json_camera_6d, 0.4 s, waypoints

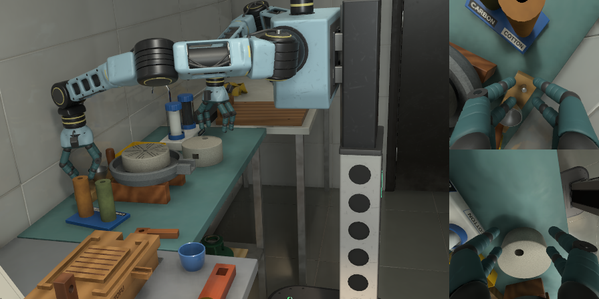R -28 -78 1649, 2 96 27, 81 14 -57, 76, tips 19 -46 131, 19 46 131, -19 46 131, -19 -46 131. L -382 63 1352, 7 94 33, -98 13 -17, 26, tips 19 21 131, 19 -21 131, -19 -21 131, -19 21 131. Base. Camera 1367, -7 -94 -33
{"right": {"position": [-0.028, -0.078, 1.649], "rotation": [0.588, -0.227, 0.777, 0.809, 0.139, -0.572], "gripper": 0.076, "thumb": [0.019, -0.046, 0.131], "index": [0.019, 0.046, 0.131], "middle": [-0.019, 0.046, 0.131], "ring": [-0.019, -0.046, 0.131]}, "left": {"position": [-0.382, 0.063, 1.352], "rotation": [0.203, 0.314, -0.928, -0.977, 0.132, -0.169], "gripper": 0.026, "thumb": [0.019, 0.021, 0.131], "index": [0.019, -0.021, 0.131], "middle": [-0.019, -0.021, 0.131], "ring": [-0.019, 0.021, 0.131]}, "base": [0.000, 0.000, 0.000]}

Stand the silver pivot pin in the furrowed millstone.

{"right": {"position": [-0.028, -0.078, 1.649], "rotation": [0.588, -0.227, 0.776, 0.808, 0.139, -0.572], "gripper": 0.076, "thumb": [0.019, -0.046, 0.131], "index": [0.019, 0.046, 0.131], "middle": [-0.019, 0.046, 0.131], "ring": [-0.019, -0.046, 0.131]}, "left": {"position": [-0.378, 0.102, 1.366], "rotation": [0.203, 0.314, -0.928, -0.977, 0.133, -0.168], "gripper": 0.023, "thumb": [0.019, 0.021, 0.131], "index": [0.019, -0.020, 0.131], "middle": [-0.019, -0.020, 0.131], "ring": [-0.019, 0.020, 0.131]}, "base": [0.000, 0.000, 0.000]}
